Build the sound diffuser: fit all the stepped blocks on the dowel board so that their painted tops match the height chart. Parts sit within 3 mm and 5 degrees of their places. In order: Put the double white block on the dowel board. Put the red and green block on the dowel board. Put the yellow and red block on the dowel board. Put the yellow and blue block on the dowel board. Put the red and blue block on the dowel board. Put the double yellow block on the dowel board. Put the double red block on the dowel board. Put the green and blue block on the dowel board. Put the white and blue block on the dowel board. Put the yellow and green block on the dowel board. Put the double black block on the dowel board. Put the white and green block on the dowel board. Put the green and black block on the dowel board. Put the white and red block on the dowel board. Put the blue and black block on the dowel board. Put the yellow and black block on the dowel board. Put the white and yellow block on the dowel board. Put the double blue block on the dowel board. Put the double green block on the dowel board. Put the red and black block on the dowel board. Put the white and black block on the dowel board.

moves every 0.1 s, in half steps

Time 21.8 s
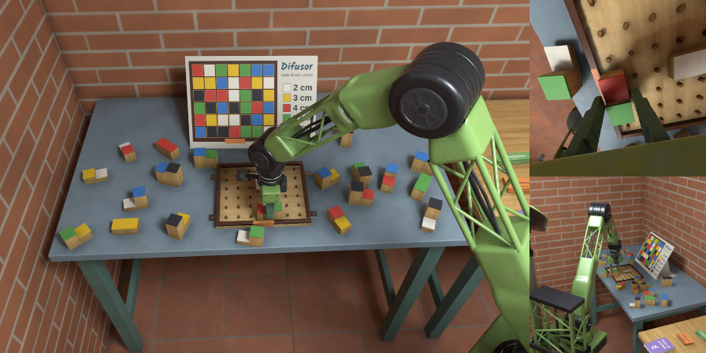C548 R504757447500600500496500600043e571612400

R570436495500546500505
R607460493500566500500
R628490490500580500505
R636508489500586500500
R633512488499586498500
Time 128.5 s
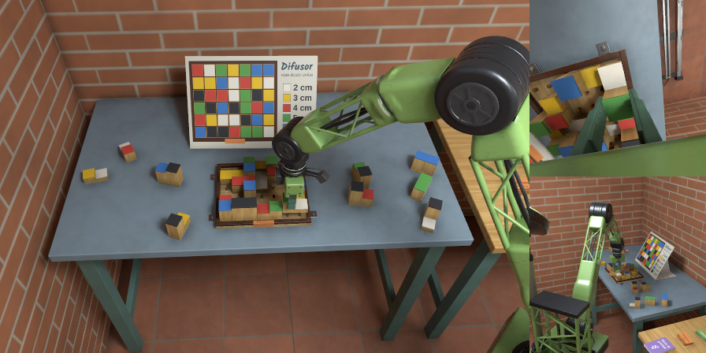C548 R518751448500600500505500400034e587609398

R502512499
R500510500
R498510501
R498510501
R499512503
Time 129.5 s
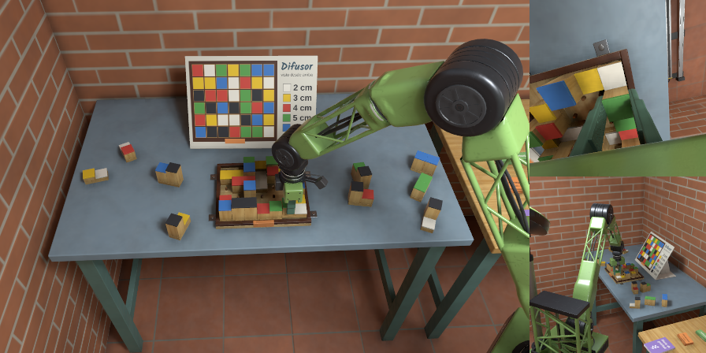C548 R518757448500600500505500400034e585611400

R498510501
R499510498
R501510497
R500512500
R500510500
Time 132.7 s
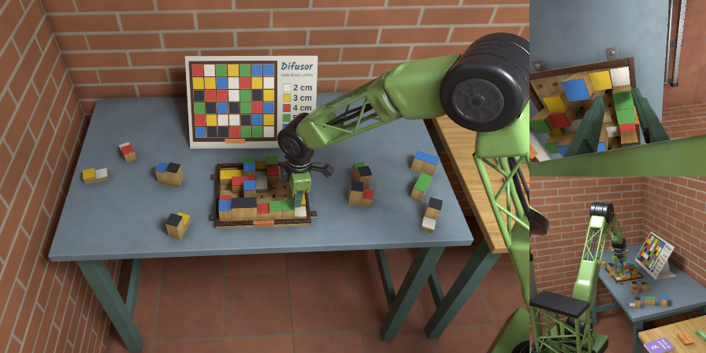C548 R522749450500600500515500401043e592607399

R577480546500436500500
R578496547500432500503
R579494547500432500500
R579490547500432500500
R581492546499432498500
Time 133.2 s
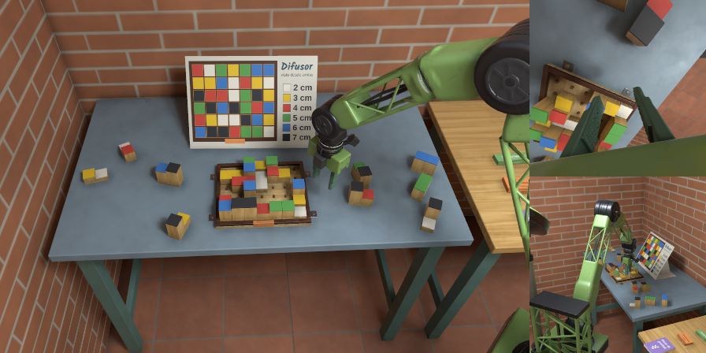C548 R545744463499600499573500432049e605602404

R581492546501432497500
R579494547502432499500
R579496545500432500500
R577500546500434500500
R574508542500438500500
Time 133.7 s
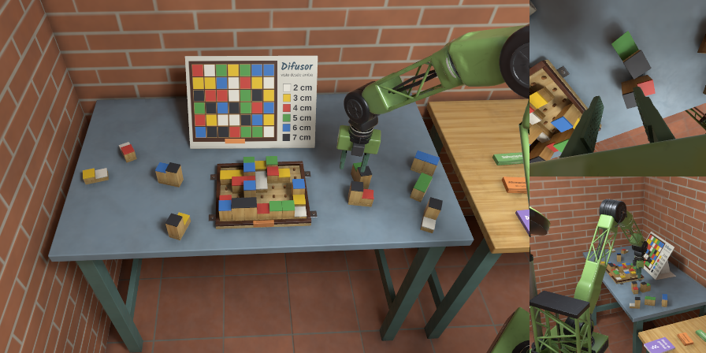C548 R566743475499600499599501488049e617600409

R566516539502444499500
R543528526501462497500
R520532510499482498500
R505522502
hold
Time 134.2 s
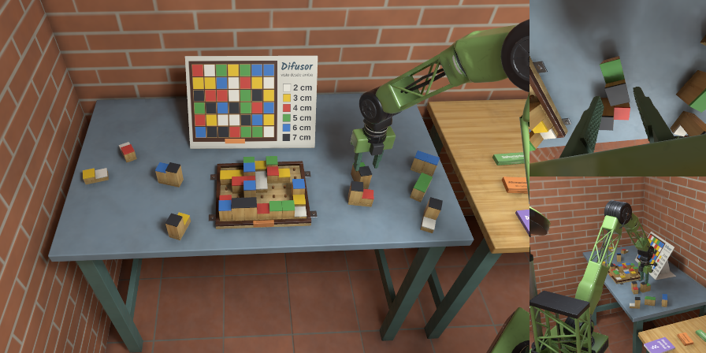C548 R576749481500600499598500518049e620602415

hold
hold
R498522501
R496540501
R496546501
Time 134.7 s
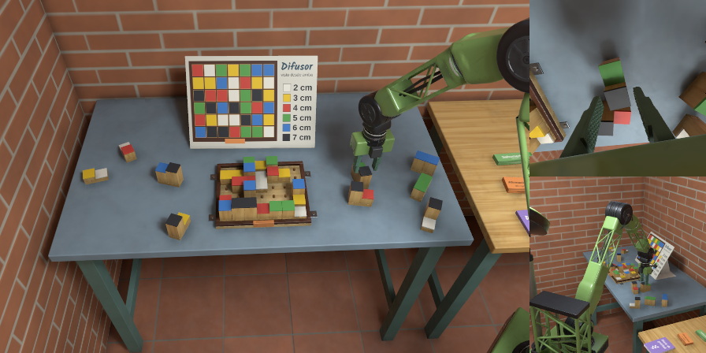C548 R576753481500600499598500517049e618603417

R500534500
R500520500
hold
hold
R500500500502500499460
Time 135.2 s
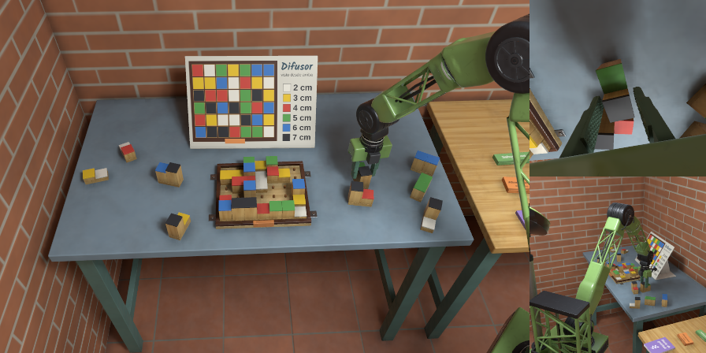C548 R576758481500600499598500517049e616606420

R500500500502500499460
R499500498500500500460
R500500500500500500461
hold
hold
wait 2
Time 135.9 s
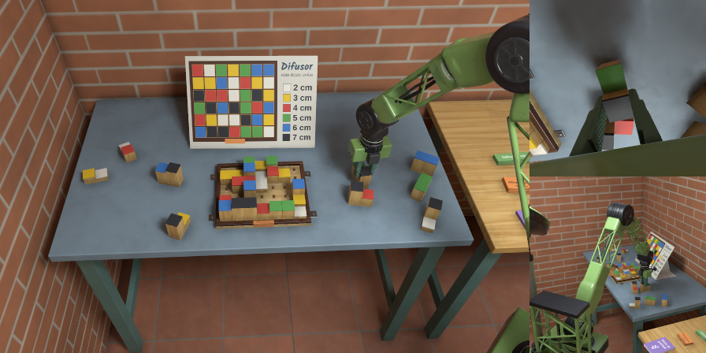C548 R576758481500600500599500517034e616605420

R500474500
R500444500
R502408499501500502500
R494394500499494503500
R458414495498466501500
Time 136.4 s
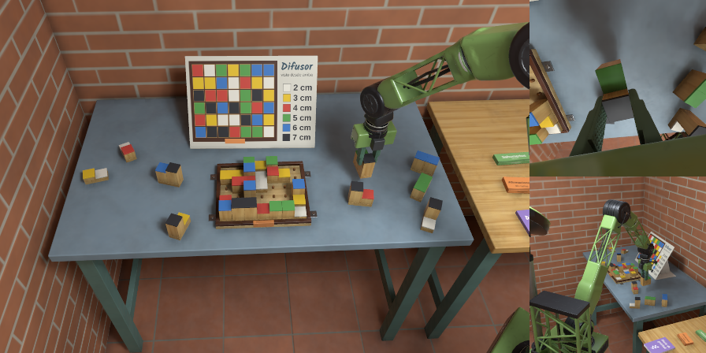C548 R575741481499600500598501519034e622599410

R419452492499436498500
R399484490499420498500
R399492488500416500500
R397500491501416502500
R396502491501416502500
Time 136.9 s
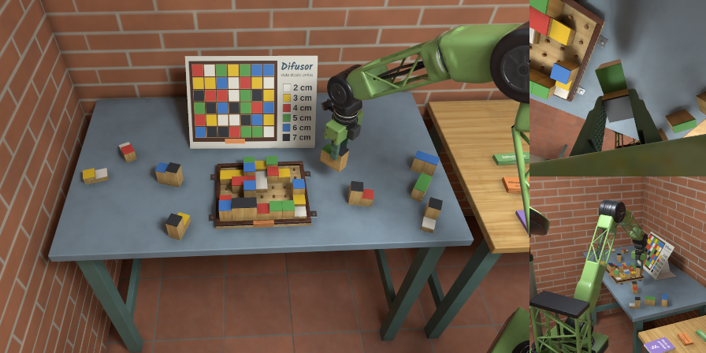C548 R551734479500600500563500578034e611602408

R397500491501416502500
R397502489501416502500
R399500488501416502500
R399500490500416500500
R397500491500416500500
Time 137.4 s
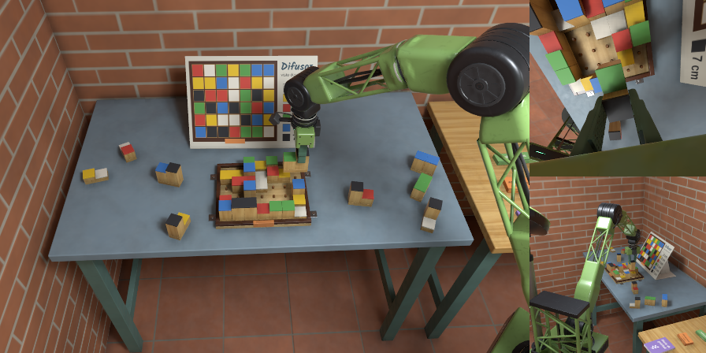C548 R523734477500600500489500599034e595610410

R397502491501416502500
R399502490501416502500
R399500490501416502500
R397502491500416500500
R397502491500416500500
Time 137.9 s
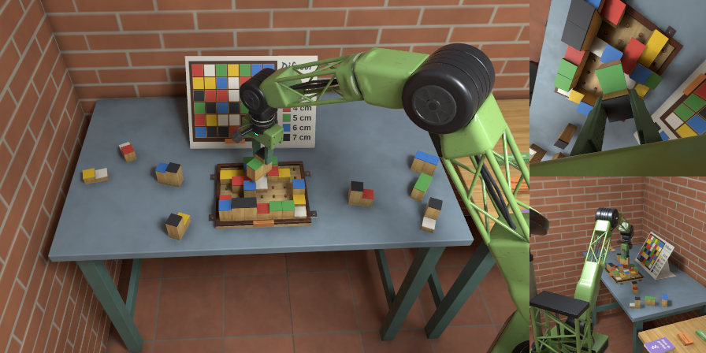C548 R496734474500600500422500562034e578621411

R397504491501418502500
R404508491501420502500
R416516491501430502500
R434528493501446502500
R463536496501470502500
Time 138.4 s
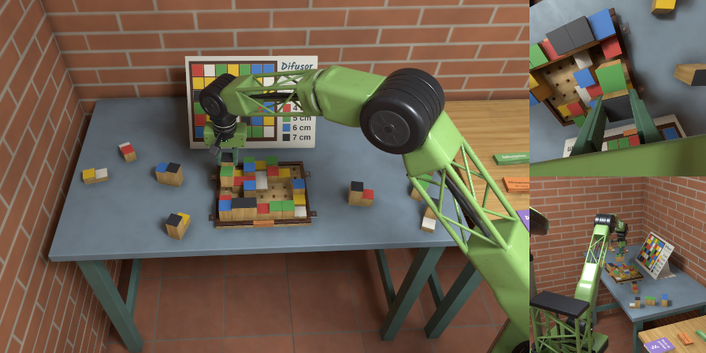C548 R472738472500600500400500500034e562634412

R487538498500490500500
R501522502
hold
hold
R500500500
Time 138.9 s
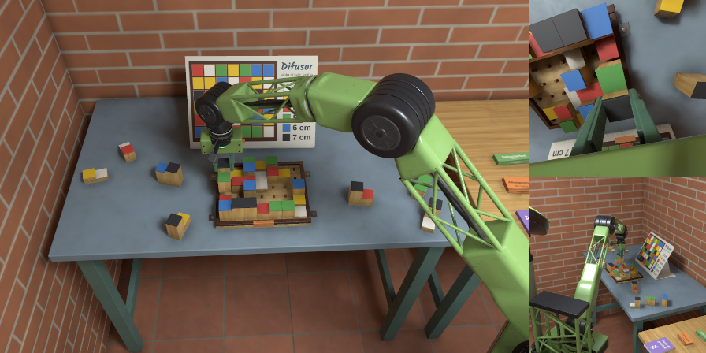C548 R470743472500600500400500495034e560637413

hold
R499504498
R499508498
R499512498
R500512500
R499512498
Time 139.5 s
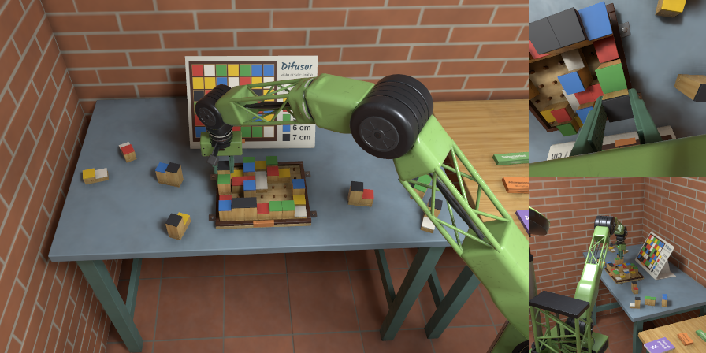C548 R470745472500600500400500496034e559638413

R501510496
R501510496
R501510497
R500512500
R501510502
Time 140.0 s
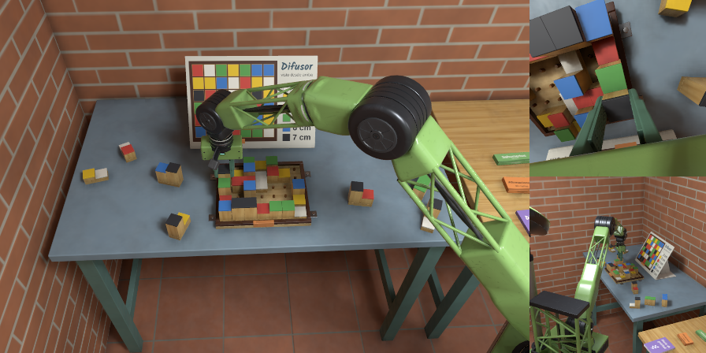C548 R470749471500600500400500496034e558638413

R501510502
R503510501
R503510501
R503510501
R500512500
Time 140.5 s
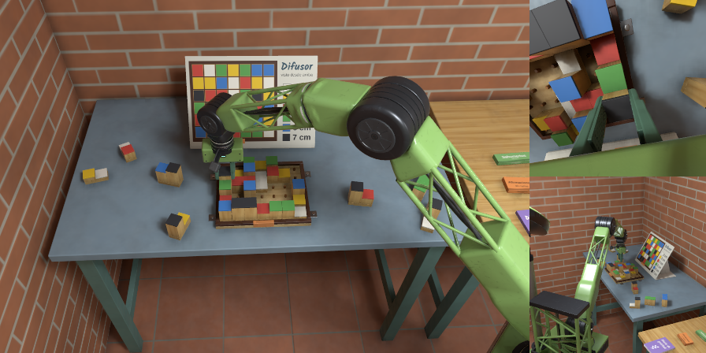C548 R471752472500600500400500496034e558639414

R500512500
R500510500
R500510500
R500510500
R500510500
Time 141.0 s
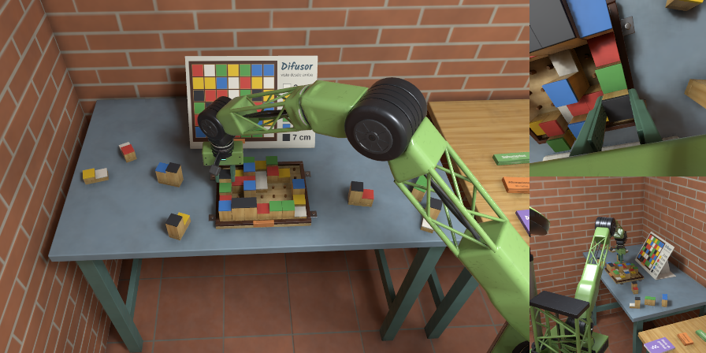C548 R471755472500600500400500496034e557640414

hold
R500502500
hold
hold
R498502501500500500510
R498502501500500500509
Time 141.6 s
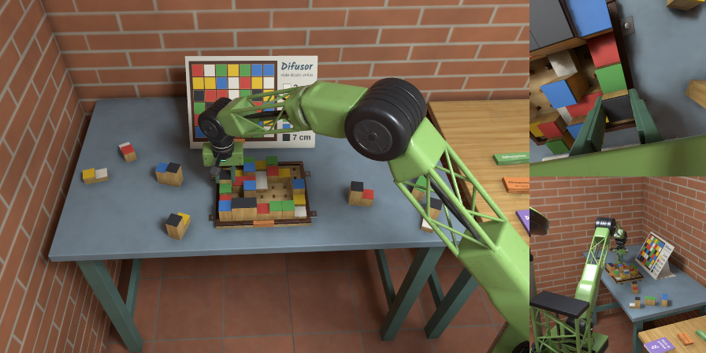C548 R471755472500600500400500496039e557641414

R500502500
hold
hold
hold
R500474500
R496448501500504500503
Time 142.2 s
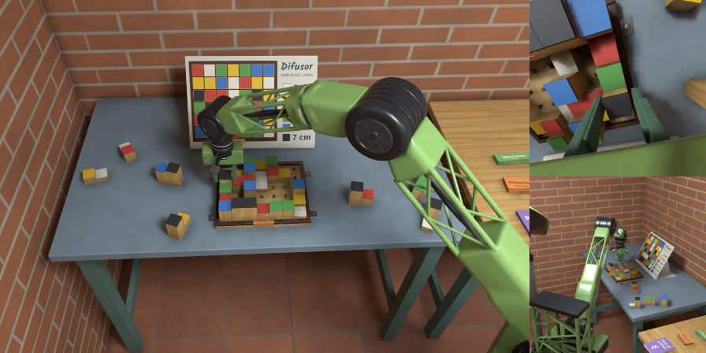C548 R471752472500600500400500496044e558640414

R484438510500526500500
R467452520500552500505
R455472528500570500500
R451488530500576500500
R453504529500576500500
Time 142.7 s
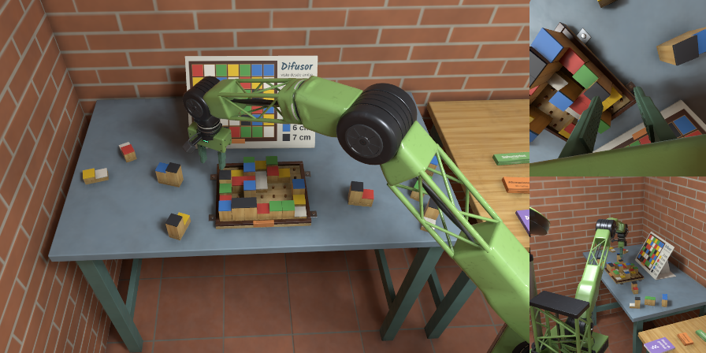C548 R461743478500600500412500548051e554645416

R456508526500570500500
R465512521500556500500
R474518515500542500500
R484514510500522500500
hold
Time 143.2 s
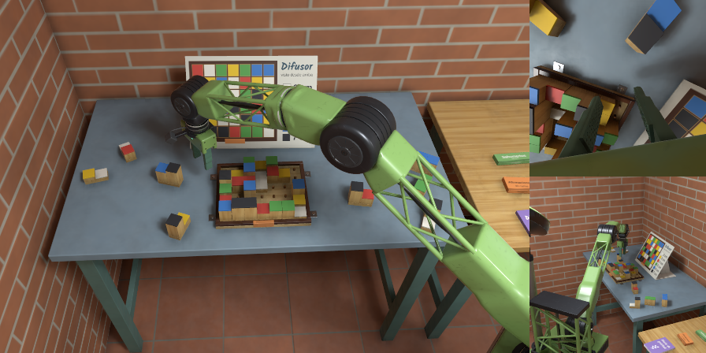C548 R454746482500600500438500578051e547656420

R500500500501502502500
hold
hold
hold
B503503499
B509510497
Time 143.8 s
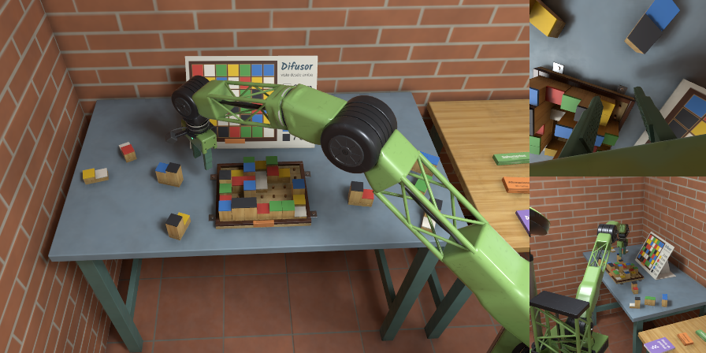C548 R454745482500600500438500579051e547656420

B517518494
B525526492
B531533490
B536538488
B540543486
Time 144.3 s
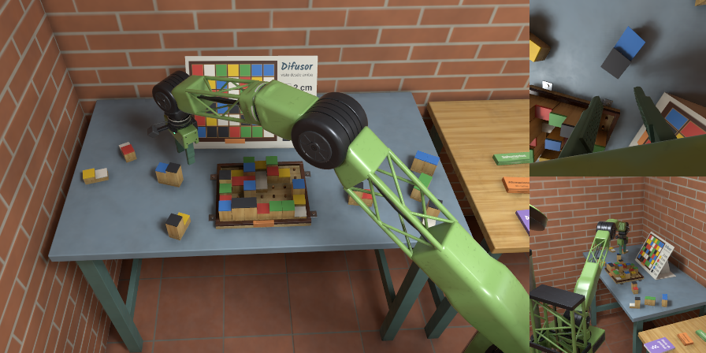C548 R438746489500600500441500580051e530656423

B542547485
B544550485
B544552484
B543552484
B541550485
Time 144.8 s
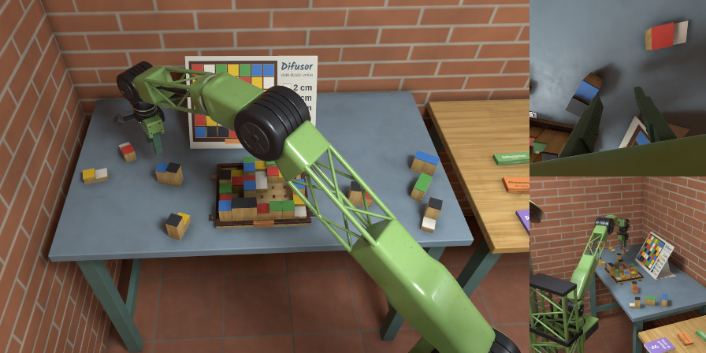C548 R412746499500600500445500584051e501656429

B538547486
B534543487
B529538489
B524532491
B518524493
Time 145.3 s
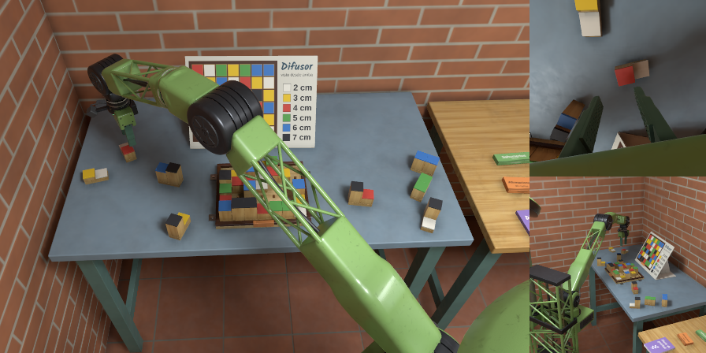C548 R392746507500600500449500586051e477656433

B511516495
B505507497
hold
hold
hold
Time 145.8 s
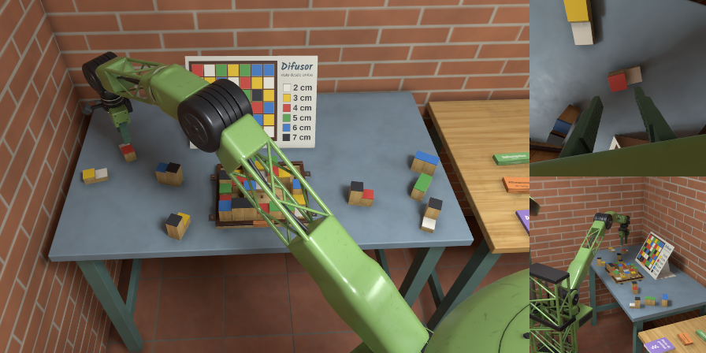C548 R389746509500600500450500587051e473656434

hold
hold
hold
R498524501
R496550501500502500500
R496570501
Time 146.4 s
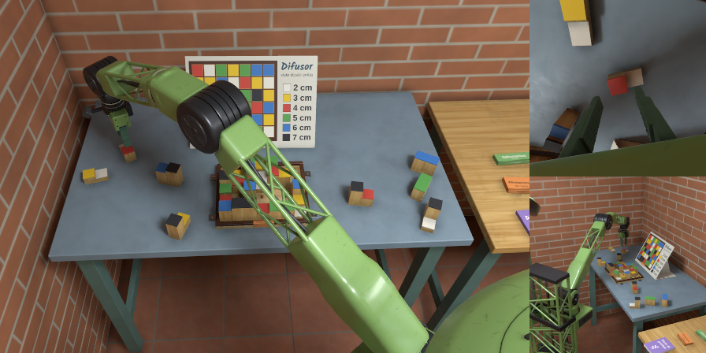C548 R389749509500600500450499587051e472658435

R498568501
R500558500
R500544500
R500522500
R500506500
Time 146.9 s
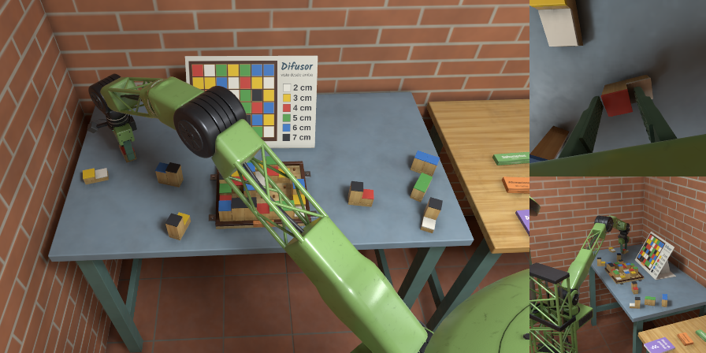C548 R388764509500600500451500587051e470663437

hold
R500498500500500500460
R500500500500500500460
R500500500500500500460
R500500500500500500460
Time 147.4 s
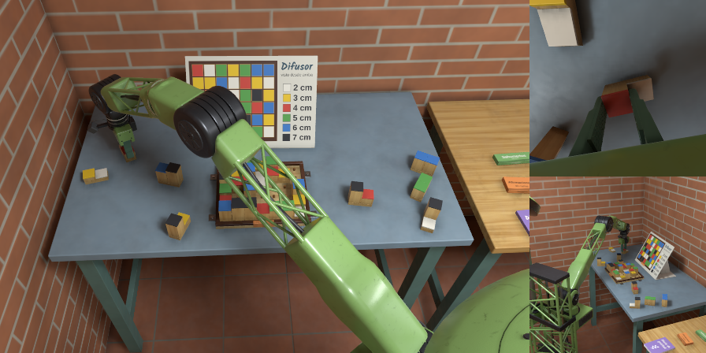C548 R389764509500600500451500587035e470662436

hold
hold
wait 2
R500476500
R500448500
R502414499500502500500
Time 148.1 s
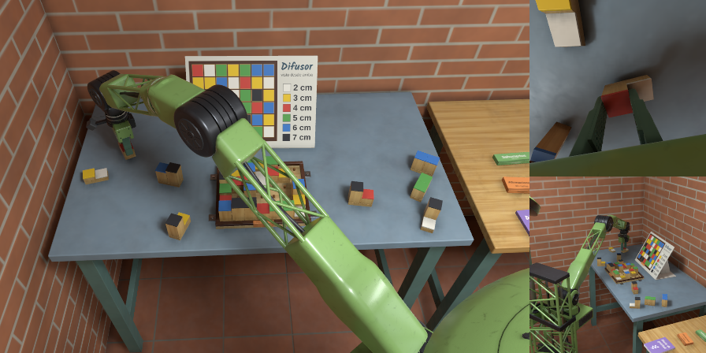C548 R388761509500600500451500587034e471661436

R511400496500508500500
R551422489500536500500
R591456482500564500500
R611482479498578501500
R612488476497580499500
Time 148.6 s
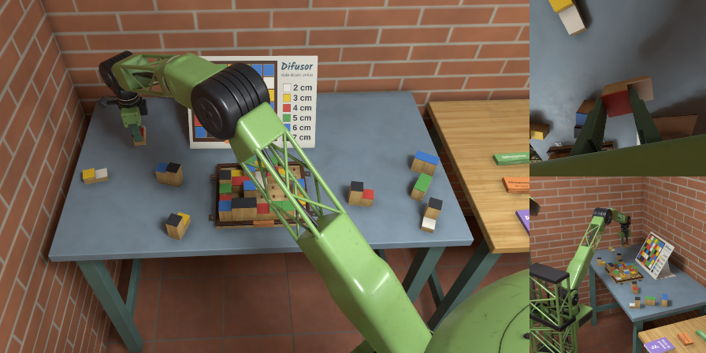C548 R405743506499600501490499599034e484641430

R614490476499580498500
R612488476499580498500
R612486474499582498500
R612488476497582499500
R612488476498580501500
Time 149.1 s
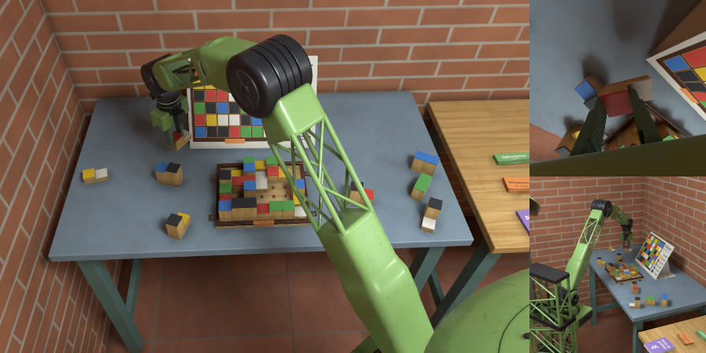C548 R435740499500600500561500579034e503622423

R613488478500580500500
R610492477499580498500
R607498478499576498500
R595508480499566498500
R577516484500554500500
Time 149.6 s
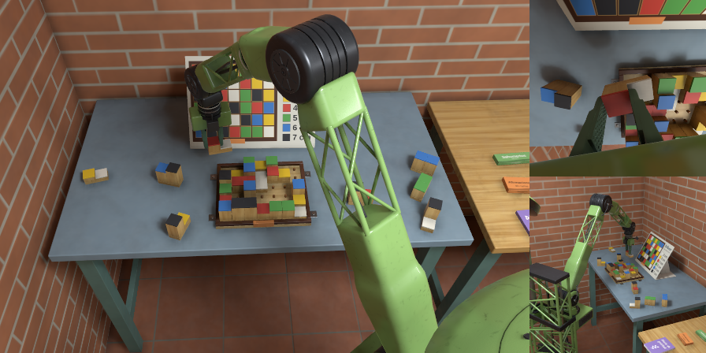C548 R464739493500600500598500521034e521609417

R545526491500534500500
R520532497499516498500
R504522499499504498500
hold
hold
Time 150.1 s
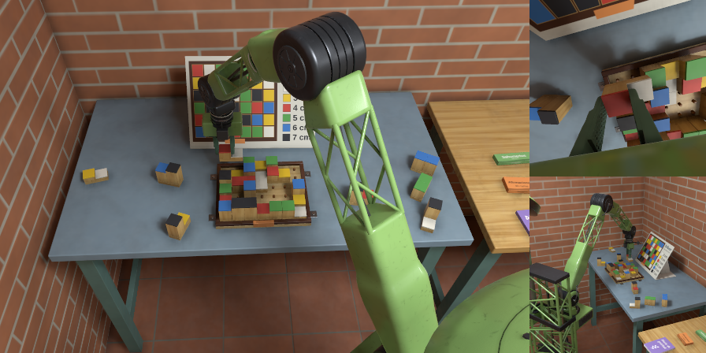C548 R470744491500600500600500505034e523608418

hold
R500502500
R500504500
R499510503
R499512503
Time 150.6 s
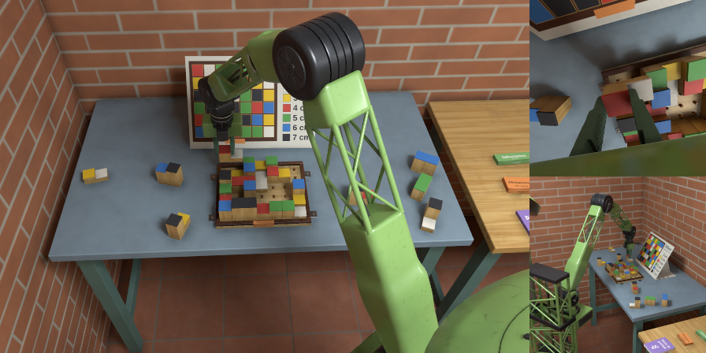C548 R470746491500600500600500505034e522609419

R500512500
R499510498
R497510499
R498510501
R500510500
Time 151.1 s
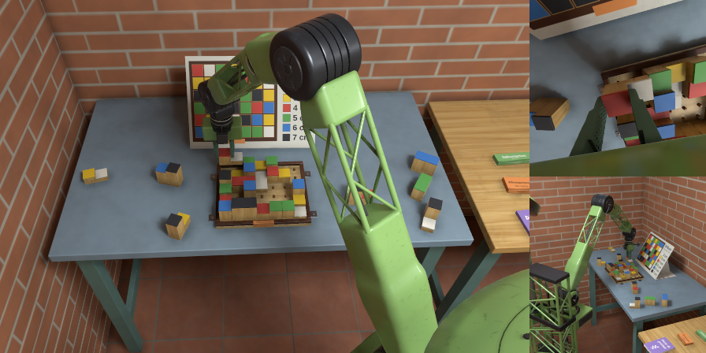C548 R470749491500600500600500505034e521610420

R500510500
R500512500
R500512500
R500512500
R500510500
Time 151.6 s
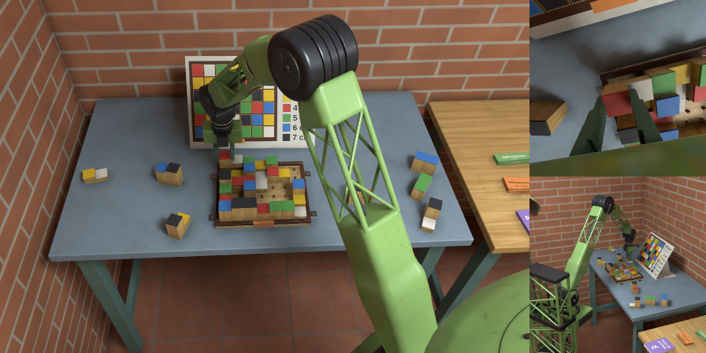C548 R470752491500600500600500505034e520611421

R500512500
R500512500
R500512500
R500510500
R500510500
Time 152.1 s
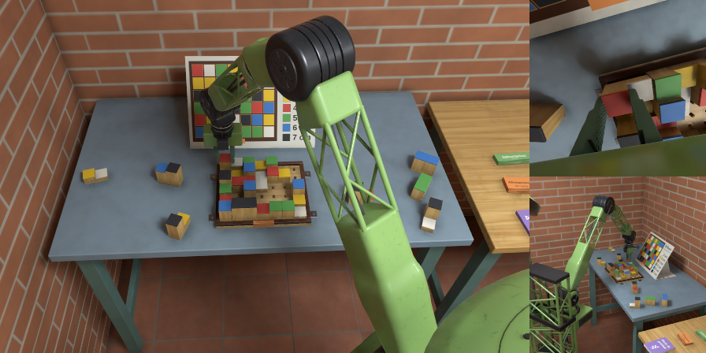C548 R470755491500600500600500505034e519613423

R502510499
R501512497
R501512497
R502510499
R502510499
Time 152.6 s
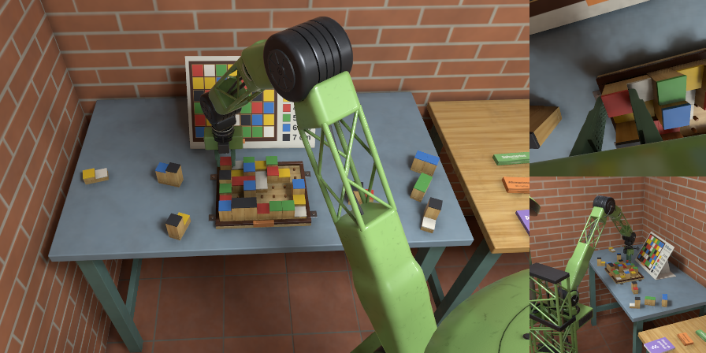C548 R470758491500600500600500505034e518614424

R500512500
R500512500
R500510500
R498510501
R498510501
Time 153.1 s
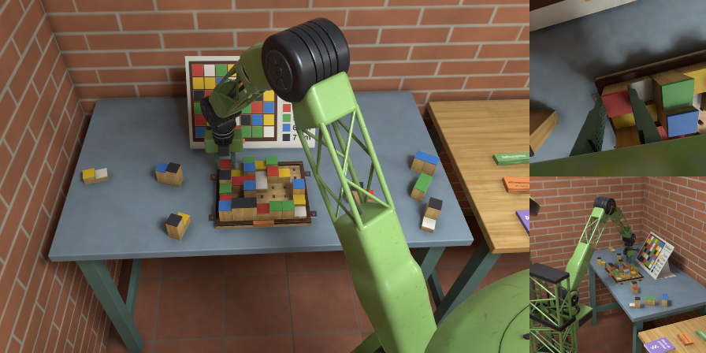C548 R470761491500600500600500505034e517615425

R500508500
hold
hold
R500500500
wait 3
R500500500500500500510
R500500500500500500509
hold
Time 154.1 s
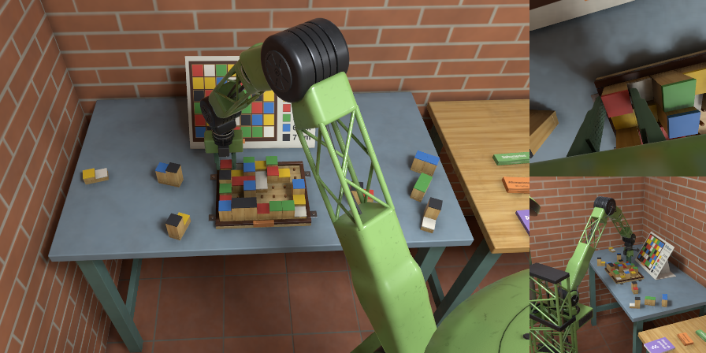C548 R470761491500600500600500505043e517615425

hold
hold
hold
R500478500
R498454501499498503500
R486434496499486503500
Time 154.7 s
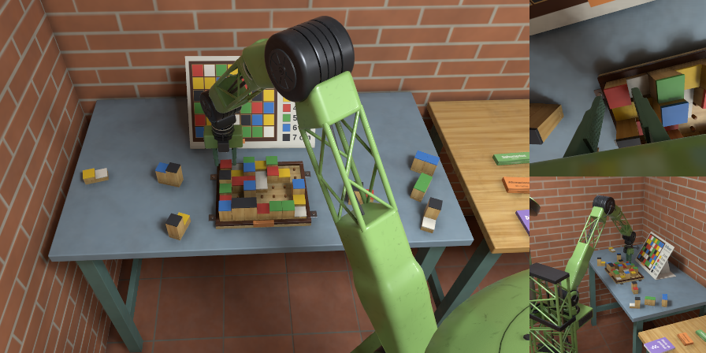C548 R469755491499600500600501507043e519613423

R466432493500468500504
R438450485501444497500
R418474484500428500506
R410482484500422500500
R413474481500420500500
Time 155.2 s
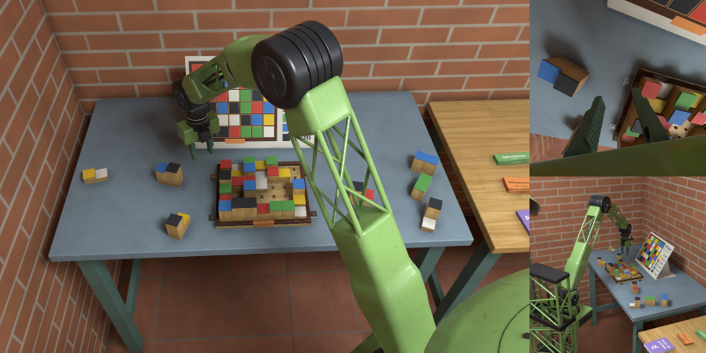C548 R451744487500600500579500561043e513612417

R413484479500420500500
R416500482500424500500
R425512484500432500500
R439516487501444502500
R462526494501466502500
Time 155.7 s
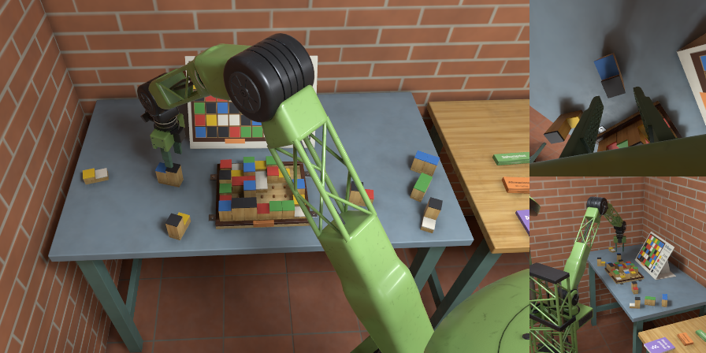C548 R431745484500600500530500596049e501618416

R484530495500486500500
R496522499500496500500
hold
hold
R500500500
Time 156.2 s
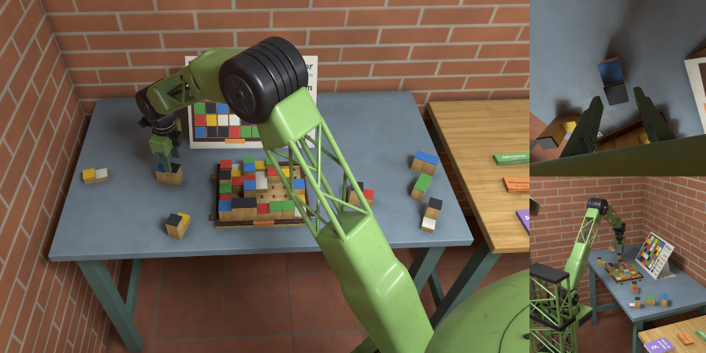C548 R430749483500600500526500597049e499620417

R499504498
R497520497
R497536497
R497540499
R500532500
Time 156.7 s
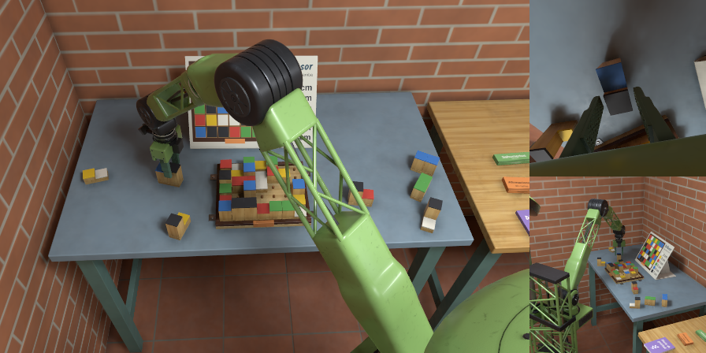C548 R429756483500600500526500596049e497623418

R500520500
hold
hold
R500498500500500500460
R500500500500500500460
